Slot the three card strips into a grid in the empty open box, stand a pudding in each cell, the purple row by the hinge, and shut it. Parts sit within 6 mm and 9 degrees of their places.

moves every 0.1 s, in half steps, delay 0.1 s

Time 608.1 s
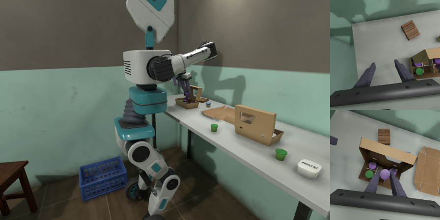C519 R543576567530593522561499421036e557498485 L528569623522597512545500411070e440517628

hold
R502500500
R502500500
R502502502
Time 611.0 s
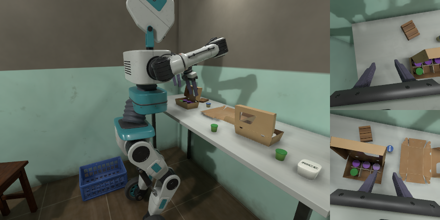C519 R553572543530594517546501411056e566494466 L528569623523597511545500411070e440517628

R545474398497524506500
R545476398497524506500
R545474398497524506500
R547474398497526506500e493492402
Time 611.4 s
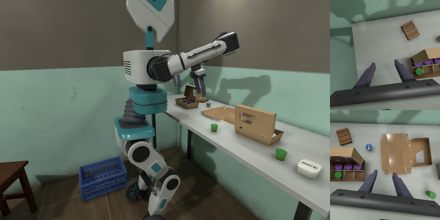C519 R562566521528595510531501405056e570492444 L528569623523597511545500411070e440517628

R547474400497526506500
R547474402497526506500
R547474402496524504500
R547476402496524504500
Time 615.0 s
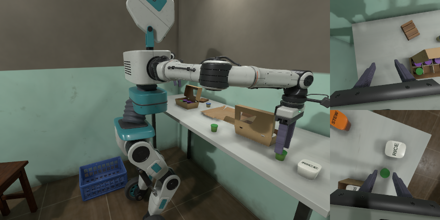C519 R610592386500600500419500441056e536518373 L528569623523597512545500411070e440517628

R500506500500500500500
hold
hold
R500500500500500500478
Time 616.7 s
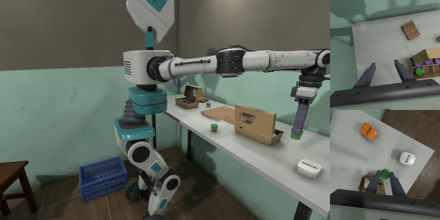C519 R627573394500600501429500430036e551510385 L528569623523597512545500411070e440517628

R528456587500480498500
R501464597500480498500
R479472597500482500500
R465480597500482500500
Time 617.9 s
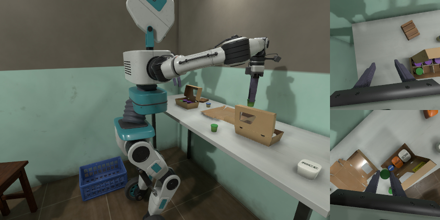C519 R607560454500600500469500405036e559501397 L528569623522597512545500411070e440517628

R436496588500478502500e514476533
R436494586500478502500
R438496586502478502500
R438496586502480502500
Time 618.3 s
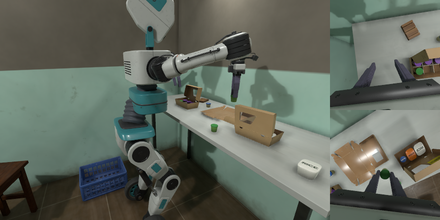C519 R593559474500600500485500401036e562497404 L528569623522597512545500411070e440517628

R438496588500480500500
R438496588500478500500e518476566
R438498588502478502500
R438500588502480502500
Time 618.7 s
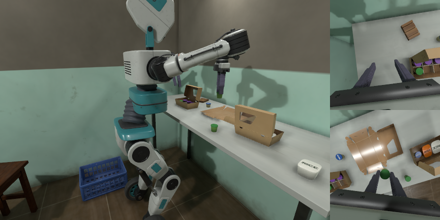C519 R579558493500600499501499400036e567493417 L528569623522597512545500411070e440517628

R440504588500480500500
R442506589500480500500
R442510591502480502500e502490588
R444514589502480502500
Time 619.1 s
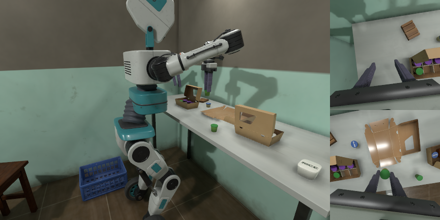C519 R565559513500600499517499401036e569490436 L528569623522597512545500411070e440517628

R446520589502480500500
R448526591502482500500
R452534590502482500500
R454540588502482500500
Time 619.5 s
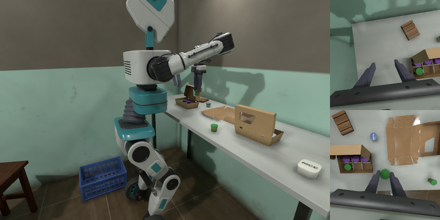C519 R553564532500600499531500405036e568491456 L528569623522597512545500411070e440517628

R457546582502484500500e476522585
R464548575502486500500
R475544561502488500500
R483536544502492500500
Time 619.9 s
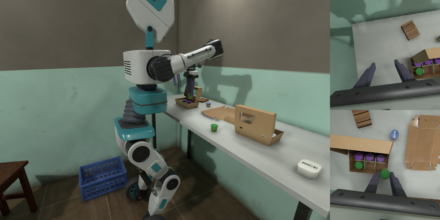C519 R544574550500600500542500409036e563496476 L528569623522597512545500411070e440517628

R491518525502496500500
hold
R502500500
hold
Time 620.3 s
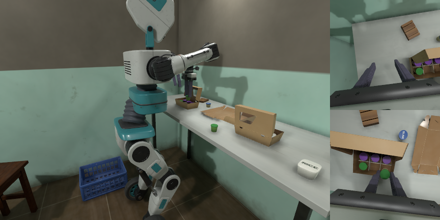C519 R542578554500600500545500411036e560500482 L528569623523597512545500411070e440517628

hold
hold
R500520498
R500542498
R500550500
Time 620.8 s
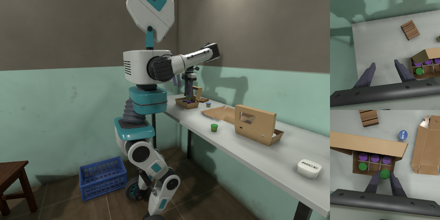C519 R543580554500600500545500411036e560501482 L528569623523597512545500411070e440517628

R498548500
R500542500
R500536500
R500524500
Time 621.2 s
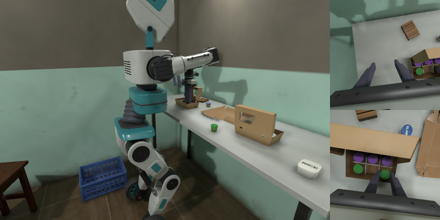C519 R542590554500600500545500411036e561506483 L528569623523597512545500411070e440517628

R500514500500500500505
hold
hold
R500500500
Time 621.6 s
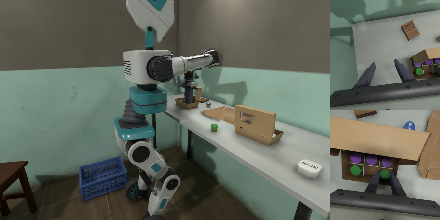C519 R542594554500600500545500411036e561508483 L528569623523597512545500411070e440517628

hold
hold
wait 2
R500472500
R502442498500502498500
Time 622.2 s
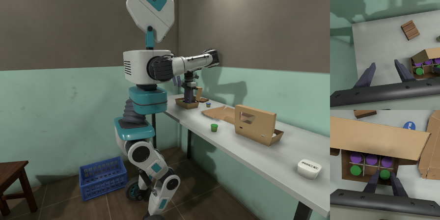C519 R542594554500600500545500411041e561508483 L528569623523597512545500411070e440517628

R505422487500516496500
R507414473500530496515e502440470
R511426452502534496500e510440450
R512444434502536496500e517450436
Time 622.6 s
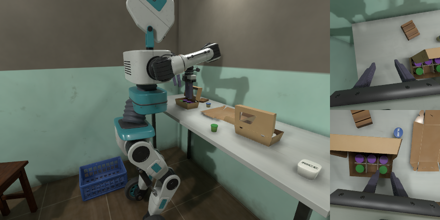C519 R543578551502600500534500406041e561498479 L528569623523597512545500411070e440517628

R516462426500536496500e516460432
R517476423500536496500
R517486423500536496500
R517490423499536494500
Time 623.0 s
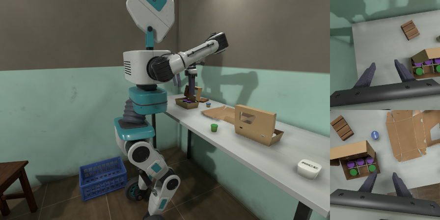C519 R547569536506600501507500400056e565489464 L528569623523597511545500411070e440517628

R515494424497536494500
R515498424498536496500
R516504426498536496500
R516510426498536496500e498486446
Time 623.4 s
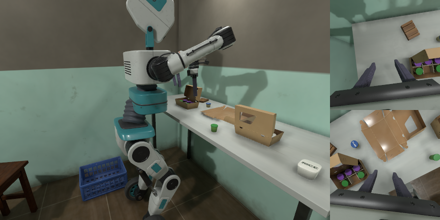C519 R550567519510599499479501402056e567485450 L528569623523597511545500411070e440517628

R514516428495536495500
R514520430495536495500
R516522430496536496500
R516520428496536496500
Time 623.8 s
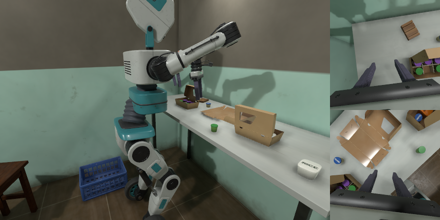C519 R554571503513599494453500412056e566483438 L528569623523597511545500411070e440517628

R514518426495536495500
R513516424495536495500
R515516424496534496500e489504441
R515516422496534496500
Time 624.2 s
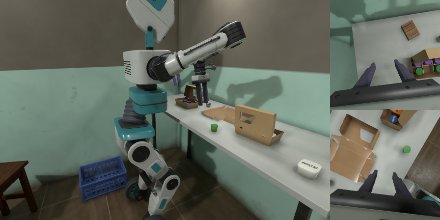C519 R557575486514598487430500428056e566485426 L528569623523597511545500411070e440517628

R515514418496536496500
R514514416494536497500
R514514414494536497500
R514514414494534499500
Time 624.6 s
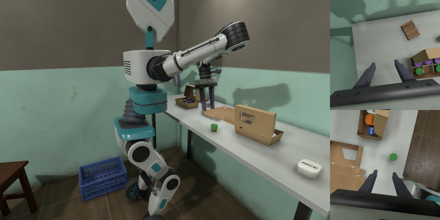C519 R561578468511598481414500450056e562489410 L528569623523597511545500411070e440517628

R513512424496528498500e474546431
R511510438496522498500e475540444
R506506465496512498500
R503500490
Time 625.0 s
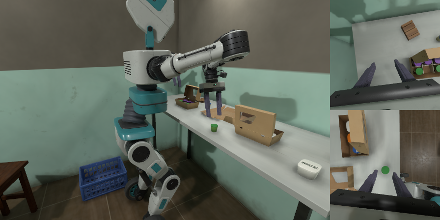C519 R563581452507597476405500470056e556497395 L528569623523597512545500411070e440517628

hold
R500500500
R500506500
R498528502e510522503
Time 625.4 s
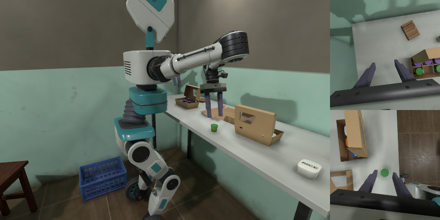C519 R564581450508597475404500472056e556498394 L528569623523597512545500411070e440517628

R496550504e517532506
R498552502
R500540500
R500526500
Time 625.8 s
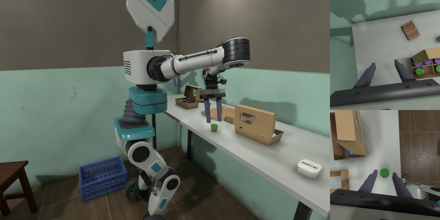C519 R563590451507596475404500471056e559503396 L528569623523597512545500411070e440517628

R500514502
R500506500e500512496
hold
R500500500
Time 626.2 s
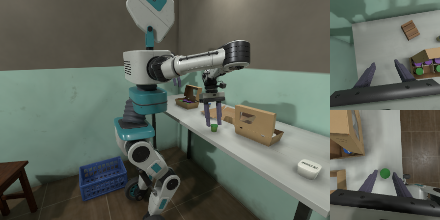C519 R563594451508596475404500471056e560505396 L528569623522597512545500411070e440517628

R500500502500500500478
hold
R500500500
hold
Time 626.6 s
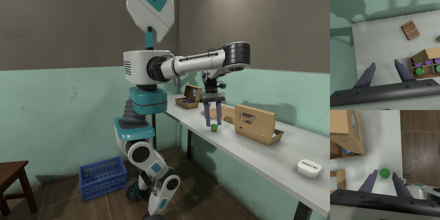C519 R563594451508597475404500471056e560505396 L528569623523597512545500411070e440517628

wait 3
R500500500500500500497
hold
hold
R500472502500494500500
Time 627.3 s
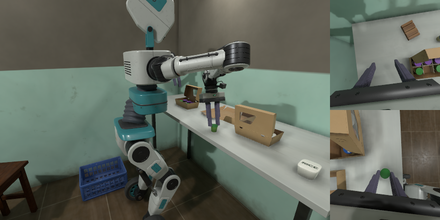C519 R563594451508597475404500471036e560505396 L528569623523597512545500411070e440517628

R499446508500486500500
R495434529500476500500
R491436547500468500500
R489448560500464500500e520456552
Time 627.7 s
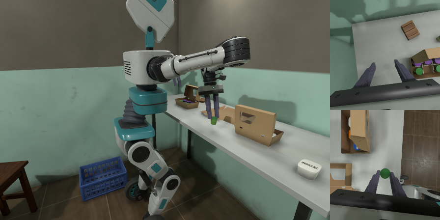C519 R563582455511597477409500459036e559502397 L528569623523597512545500411070e440517628

R486462566500462500500e524458564
R486472570500462500500e524468568
R486478572500464502500e520472568
R486482570500464502500
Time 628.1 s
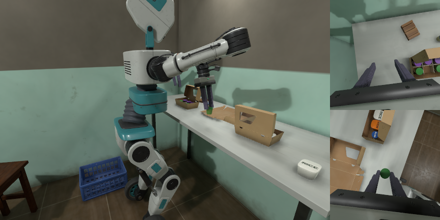C519 R559574470517596480425500434036e564493410 L528569623522597512545500411070e440517628

R486486568500462500500
R486488568500462500500
R486490568502464500500
R486490568502464502500
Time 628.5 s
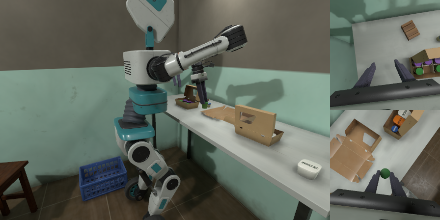C519 R556571485522596485446499416036e567488425 L528569623522597512545500411070e440517628

R486490566500462500500e502488554
R486488566500462500500e498486555
R486488566502464500500
R486494566502464500500
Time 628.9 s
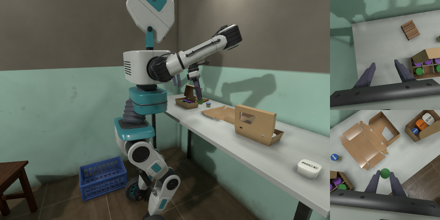C519 R553568500525597492473499404036e568486438 L528569623522597512545500411070e440517628

R488502566500462500500
R486506566500462500500
R486508566502464500500
R484510566502464502500
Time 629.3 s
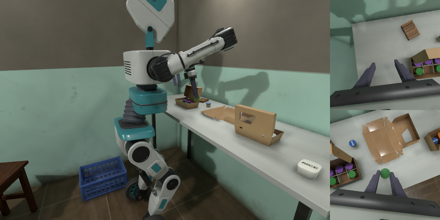C519 R549569515526596500501499400036e567487449 L528569623522597512545500411070e440517628

R484510568502462500500
R484510568502462500500e491508547
R484510568500464500500
R484512570500464500500
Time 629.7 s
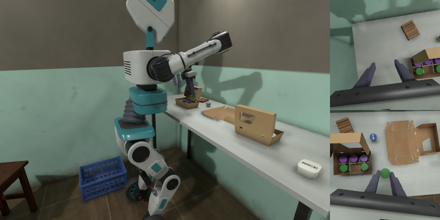C519 R546571530525597507529500404036e566489460 L528569623522597512545500411070e440517628

R482512573502462500500
R480512573502462500500
R481512575502464500500
R481514577500464500500
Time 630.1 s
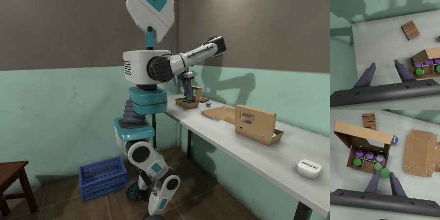C519 R542574546522597514555500417036e564493471 L528569623522597512545500411070e440517628

R479514579500464500500
R481512575502468500500
R483510564502472500500
R490506537502484500500
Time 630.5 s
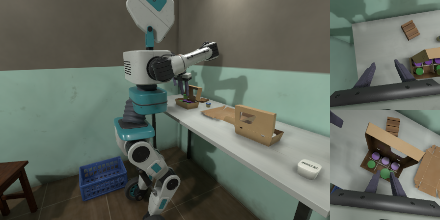C519 R537577562517597519574499433036e559499482 L528569623522597512545500411070e440517628

R495502513
hold
hold
R500520498
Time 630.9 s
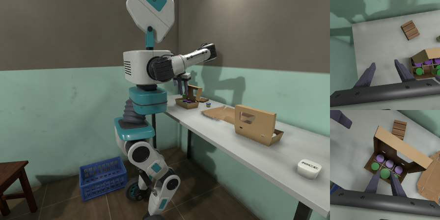C519 R536577566517597520577500437036e558500486 L528569623523597512545500411070e440517628

R500540498
R500550500
R500548500
R500542500502500500500
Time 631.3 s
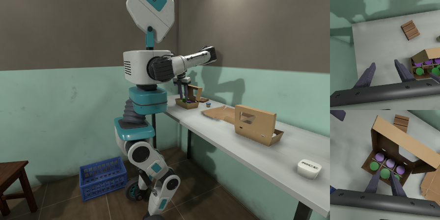C519 R536586565517597520577500436036e558504486 L528569623523597512545500411070e440517628

R500536498
R500524500
R500514500500500502505
R500506500
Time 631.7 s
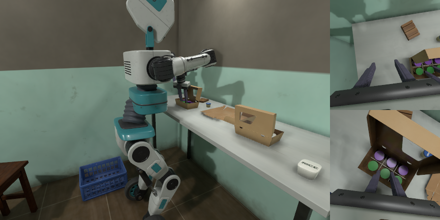C519 R536593565516596521577500437036e558508487 L528569623523597512545500411070e440517628

R502502500500500500500
R500500500
hold
hold
R500474500 L526500495498500502500
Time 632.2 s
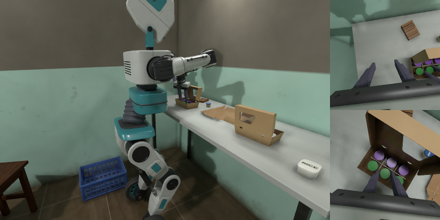C519 R536593565516597521577501437041e558508487 L528569623523597512545500411070e440517628

R502448498e502486496 L551500490498500504470e561490503
R510446485e506464481 L572498482497500506500
R518456468500500500529 L586496476497500508500
R534464446 L587498466495500511500
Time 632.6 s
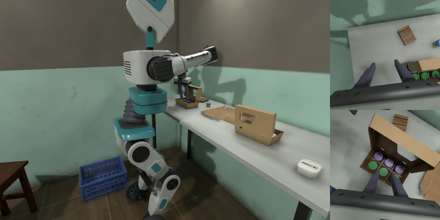C519 R538584563516596521577501436041e559504485 L540569620519598509545500411064e452515628

R548472424 L583498454495500511500
R552478413 L573496437495500511500
R552484411 L560496427495502511500
R554488411498502500500 L549496418495502509500e576490463
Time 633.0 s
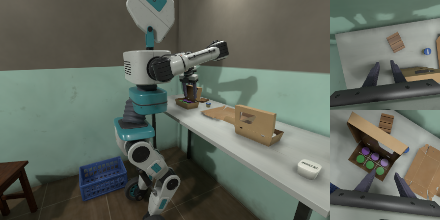C519 R548578547516596521577501437070e567498468 L558568609509599505545500411040e477514623

R554488411 L540496413495500509500e570488460
R554488411 L530496414497500508500e560494461
R554490411 L525498421497500506500e554494462
R554488413498502500500 L519498437496500504500
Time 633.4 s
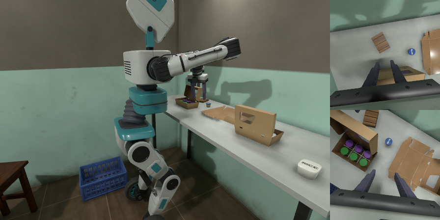C519 R560575527516596521577501436070e572497445 L566568590502600501545500410040e493512614

R554490411 L511498456498500504500
R554490411 L505498477498500502500
R552492411e477506404
R552492413 L500502500
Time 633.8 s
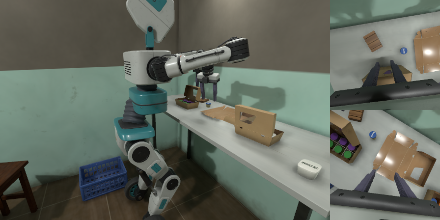C519 R572573507516596521576501435070e570500422 L568567582499600500545500411040e499511609

R554492413498502498500
R556492411
R554492411
R552492413500502500500
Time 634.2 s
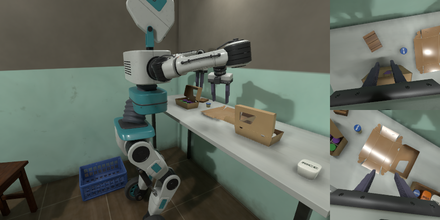C519 R584571488517596520576500435070e563503402 L568568582500600500545500411040e499512609

R551494418
R544494430e467506460
R532496446e474502471
R519496472e488504487
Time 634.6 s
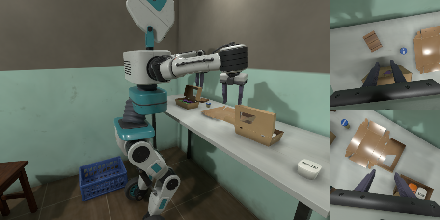C519 R594569471517596521575501434070e554507389 L568568582500600500545500411040e499512609

R507500491
hold
hold
hold
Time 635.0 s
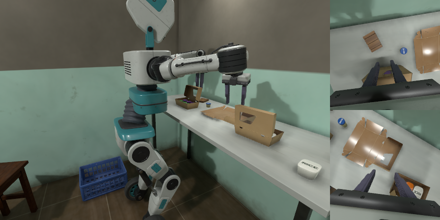C519 R596569469517596520575500434070e553508387 L568567582500600500545500411040e499512609

hold
L483494492
L466488484
L457486481
L455492479500498500500
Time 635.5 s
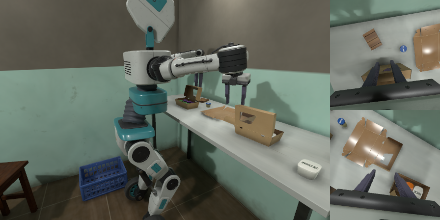C519 R596569469517597520575500434070e553507387 L565566580500600500545500411040e497511611

L453498477
L449502476
L449508474
L449512474
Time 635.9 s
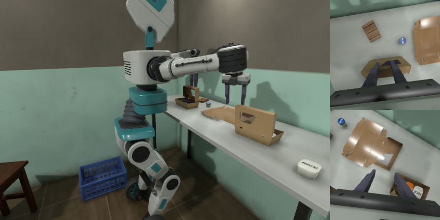C519 R596569469517596520575500434070e553507387 L554565575501600500545500411040e492512615

L449520474e478504515
L451528476
L457534479
L464540482
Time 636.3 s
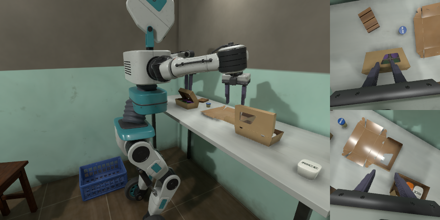C519 R596569469517596520575500434070e553507387 L543569569501600500545500411040e487513618

L470542485
L474542487
L481540490
L487538493
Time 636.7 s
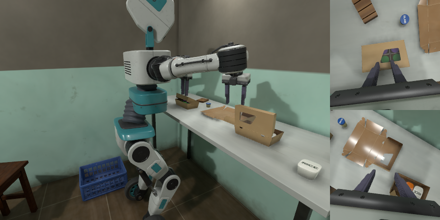C519 R596569469517597520575500434070e553507387 L536579566500600500545500411040e484518619

L492534497
L494528497
L496522498
L498518498
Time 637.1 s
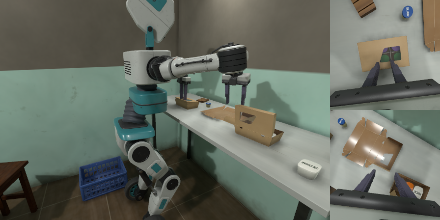C519 R596569469517597520575500434070e553507387 L534586565500600500545500411040e483521620

L500512500
L502508500
hold
hold
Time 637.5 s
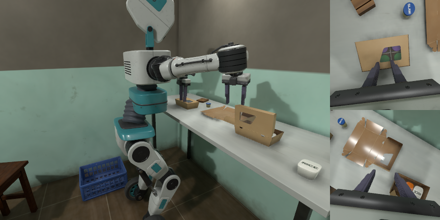C519 R596569469517596520575500434070e553507387 L534589565500600500545500411040e483523620

hold
L498482500
L498462500
L496442498e500468502
